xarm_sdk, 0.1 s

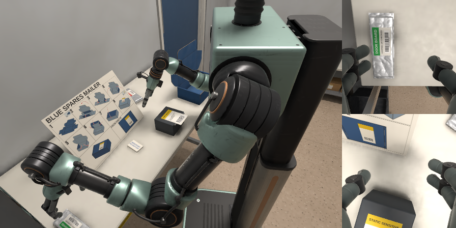R 437 -272 141, 40 -1 -92, -1 -100 1, 79, tips 0 -48 146, 12 47 147, -12 47 147. L 555 280 133, 16 -7 -99, -42 -91 0, 78, tips 0 49 145, 12 -47 147, -12 -47 146. Base. Camera 146 547 750, 16 -75 -64, -99 -16 -6
right.set_servo_cartesian([437.2, -271.7, 141.2, 179.7, -23.8, -0.2])
right.set_gripper_position(529)
right.move_thumb(0.0, -48.5, 145.7)
right.move_index(11.5, 47.1, 146.8)
right.move_middle(-11.5, 47.2, 146.8)
left.set_servo_cartesian([554.7, 279.8, 133.2, 180.0, -9.9, -24.8])
left.set_gripper_position(529)
left.move_thumb(0.0, 48.5, 145.5)
left.move_index(11.5, -47.0, 146.6)
left.move_middle(-11.5, -47.1, 146.5)
base.move(0.0, 0.0, 0.0)

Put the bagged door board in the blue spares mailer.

right.set_servo_cartesian([436.9, -269.8, 141.5, 179.5, -23.7, -0.1])
right.set_gripper_position(533)
right.move_thumb(0.0, -48.7, 145.7)
right.move_index(11.5, 46.9, 146.4)
right.move_middle(-11.5, 47.6, 146.8)
left.set_servo_cartesian([554.7, 281.0, 132.8, 179.8, -9.9, -24.8])
left.set_gripper_position(533)
left.move_thumb(0.0, 48.8, 145.5)
left.move_index(11.5, -47.3, 146.6)
left.move_middle(-11.5, -47.3, 146.3)
base.move(17.2, 15.8, 1.8)
